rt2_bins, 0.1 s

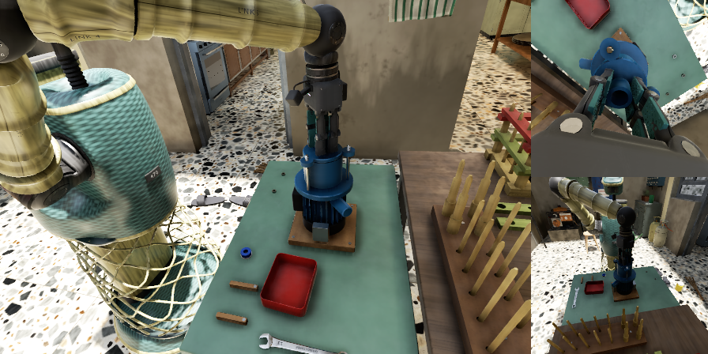R 715 80 268, -1 -1 -100, -65 76 0, 31. Camera 891 -493 597, -42 71 -57, 89 43 -13

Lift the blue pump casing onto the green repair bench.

0 128 128 141 128 128 128 254
